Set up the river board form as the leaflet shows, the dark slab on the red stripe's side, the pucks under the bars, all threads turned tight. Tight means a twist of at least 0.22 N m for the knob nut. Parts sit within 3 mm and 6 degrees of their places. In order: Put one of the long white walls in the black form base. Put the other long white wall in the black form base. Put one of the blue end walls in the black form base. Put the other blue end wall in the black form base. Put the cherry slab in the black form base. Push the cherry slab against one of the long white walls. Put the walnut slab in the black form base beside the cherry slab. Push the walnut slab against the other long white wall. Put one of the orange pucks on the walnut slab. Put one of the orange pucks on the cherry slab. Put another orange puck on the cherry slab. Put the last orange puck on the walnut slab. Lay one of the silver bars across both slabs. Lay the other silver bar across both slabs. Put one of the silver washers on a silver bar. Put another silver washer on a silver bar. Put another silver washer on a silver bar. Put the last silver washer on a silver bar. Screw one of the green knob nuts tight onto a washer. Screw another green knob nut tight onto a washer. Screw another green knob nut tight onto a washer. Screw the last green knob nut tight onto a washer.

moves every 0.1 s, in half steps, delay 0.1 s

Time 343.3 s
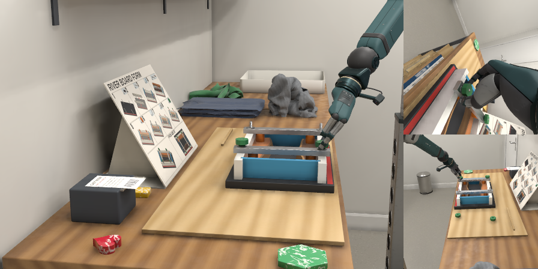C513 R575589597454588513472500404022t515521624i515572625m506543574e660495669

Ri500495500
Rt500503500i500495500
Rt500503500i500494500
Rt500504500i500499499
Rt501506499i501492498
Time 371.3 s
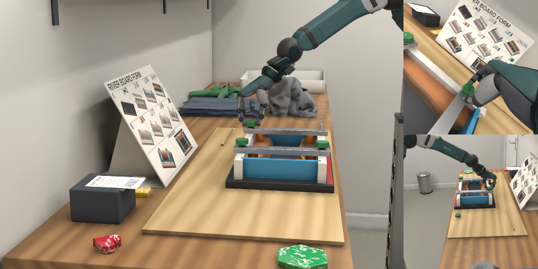C513 R536589660499598480400500504013t510528624i516567625m506545563e643499691

Rt513531488
R500502506493510502500
R501502509480524503500
R503504510471534504500
R505504510467538507500
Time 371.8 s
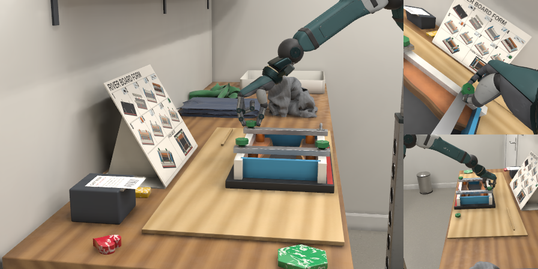C513 R536589661496596474401500513014t511527624i516567625m506545563e644499691

R503504510472530506500
Rt514531488
hold
R500502504
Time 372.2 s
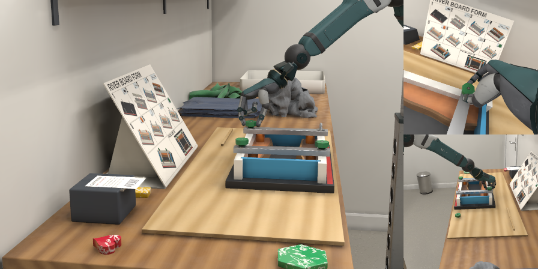C513 R536589661486590458405500532013t511528624i516568626m506545563e645497692

hold
Rt508516496i501484496
Rt500499500i500499500
Rt500498500i500502500
Rt500496500i500503500
Rt502490500i500508499m500499503
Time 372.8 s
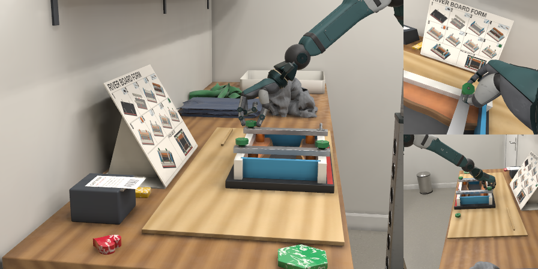C513 R536589661486590458405500532016t510526624i517570626m506545563e645497692

Rt503490500i499508499m500500506
Rt504494500i499504499m500500506
Ri499500500m500500506
R500498500504496500500t502501500m500499505
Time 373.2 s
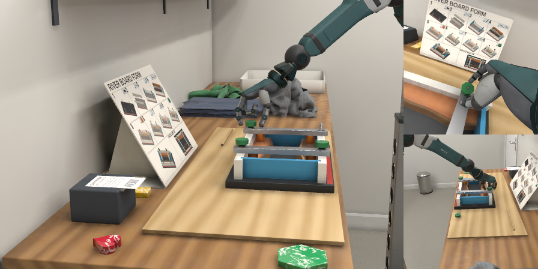C513 R536589661486590458405500532029t513517624i516578625m506544568e645497692

R498498499511488498500m500499504
R497498497520478497500m500500503
R496498494530468494500
R498498493534460494500
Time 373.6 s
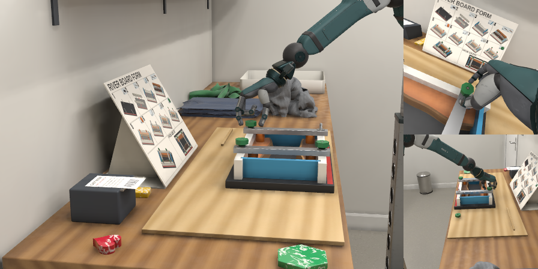C513 R536589661491593465403499524027t515518624i515576625m506543573e645498692

R498498493537454497500
R498498493538450502500
R498498493537450504500
R501498492534452507500
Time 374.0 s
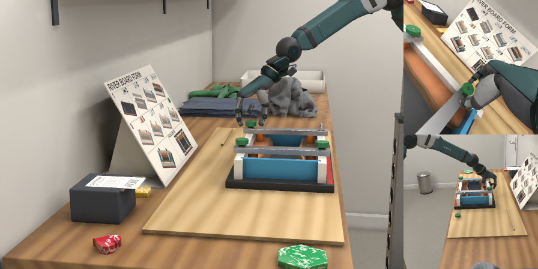C513 R536589661500600491401499490027t515518624i515576625m506544574e642500690

R503500493531454510500
R502500494528458511500
R504500495525464512500
R504500495522470510500
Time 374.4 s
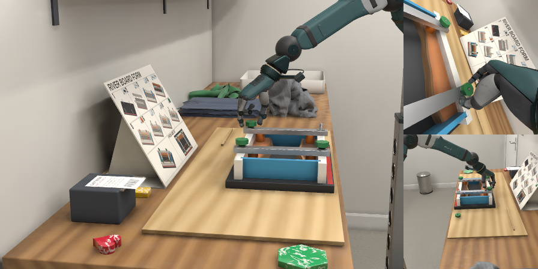C513 R536589661493599514410499457027t515518624i515576625m506544574e642500689

R503500497518474509500
R501500498512482507500
hold
hold
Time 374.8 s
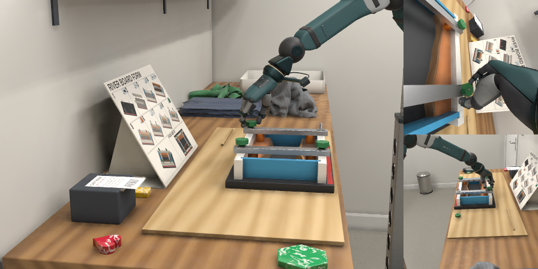C513 R536589660482595525420500440027t515518624i515576625m506544574e643499688

R502502501500500500500t500504500i500495500
hold
Ri500495500
Rt500503500i500495500
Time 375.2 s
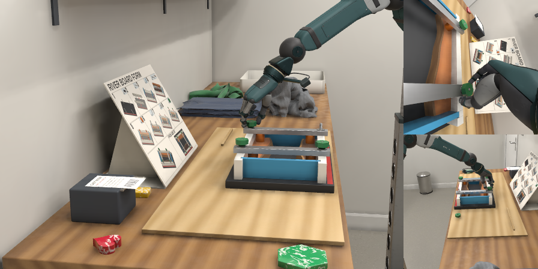C513 R536589661482595525420500439023t515520624i515573625m506544574e643499688

Rt500503500i500495500
Ri500495500
Rt500503501i500501500
Rt500503501i500501500
Rt500504500
Rt500505498i500491498
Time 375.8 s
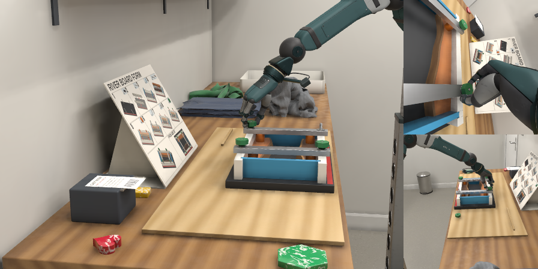C513 R536589661482595525420500439017t515525625i515570626m506544574e643499688

Rt501516495i502479494m500500497
Rt502526491i504470489
R500498500498502499500t503529490i505469488m500500497
R499498502491512495500t504530489m500500497
R500498504485524490500m500500497
